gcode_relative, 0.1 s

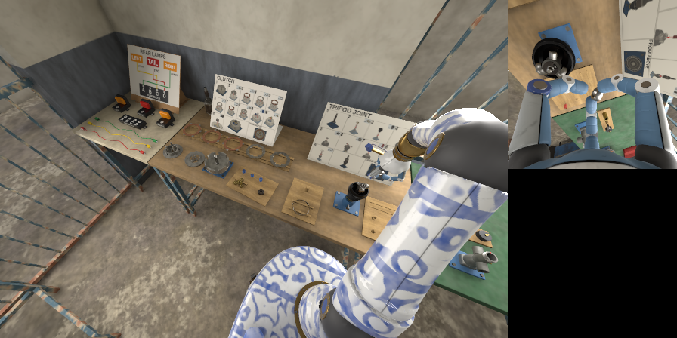R 577 -92 990, 17 -2 -99, 71 -69 14, 18, tips 0 -16 131, 16 7 132, -16 7 132. Base. Camera 7 182 1583, 54 25 -81, 42 -91 0

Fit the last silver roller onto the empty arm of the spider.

G91 G1 X-1.7 Y9.9 Z3.2 A1.4 B0.3 C-8.0 S3.5
